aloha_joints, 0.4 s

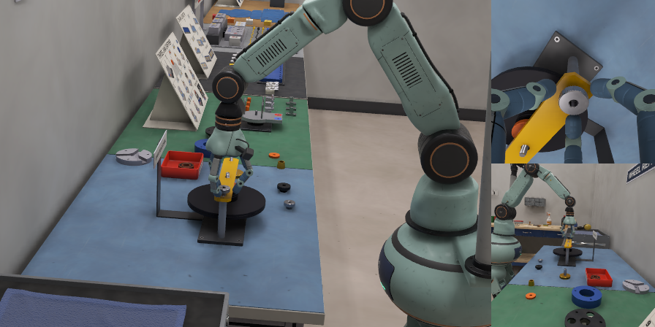R joints 5 22 105 1 46 -13, 471 -44 1000, 1 0 -100, 99 12 1, 40, tips 0 -28 146, 24 14 146, -24 14 146. Torso joints 301. Base. Camera 350 1487 1648, 5 -93 -36, -100 -7 6
[0.093, 0.385, 1.838, 0.014, 0.804, -0.226, 0.28, 0.000, -0.028, 0.146, 0.024, 0.014, 0.146, -0.024, 0.014, 0.146, 0.301, 0.000, 0.000, 0.000]

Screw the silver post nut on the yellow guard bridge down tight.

[0.093, 0.385, 1.837, 0.012, 0.805, -1.122, 0.28, 0.000, -0.028, 0.146, 0.024, 0.013, 0.146, -0.024, 0.014, 0.146, 0.301, 0.000, 0.000, 0.000]
